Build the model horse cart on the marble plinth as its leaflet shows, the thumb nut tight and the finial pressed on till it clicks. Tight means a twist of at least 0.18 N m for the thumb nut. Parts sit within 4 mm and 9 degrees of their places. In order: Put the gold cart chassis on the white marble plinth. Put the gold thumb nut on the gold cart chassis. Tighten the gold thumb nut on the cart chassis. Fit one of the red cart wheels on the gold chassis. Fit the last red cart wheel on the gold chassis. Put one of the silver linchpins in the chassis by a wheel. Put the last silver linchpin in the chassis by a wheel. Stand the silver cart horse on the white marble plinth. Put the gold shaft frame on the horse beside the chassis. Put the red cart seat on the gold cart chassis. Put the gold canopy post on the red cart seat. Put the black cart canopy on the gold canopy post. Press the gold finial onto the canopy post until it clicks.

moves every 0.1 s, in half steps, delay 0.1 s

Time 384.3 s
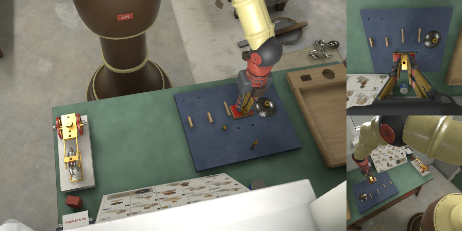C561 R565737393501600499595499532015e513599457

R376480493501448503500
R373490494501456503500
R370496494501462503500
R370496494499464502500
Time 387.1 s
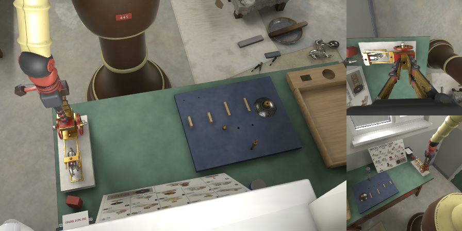C561 R423746385500600500477500597015e435591446

R504496500
R506496501
hold
R503496504
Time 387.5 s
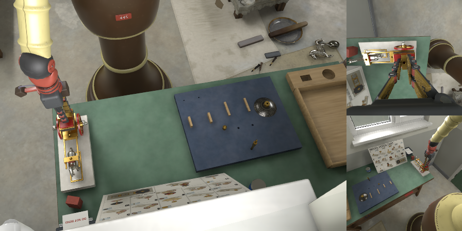C561 R423746385500600500477500597015e436592446

hold
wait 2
R501496503
R501498503
R501502503
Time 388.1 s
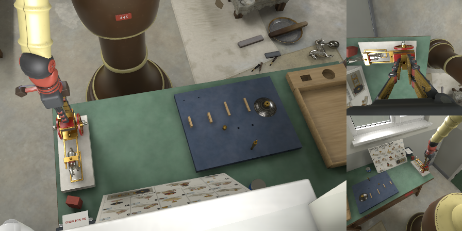C561 R423746385500600500477500597015e436592446

R501506503
R503506504
R503506504
R501506503
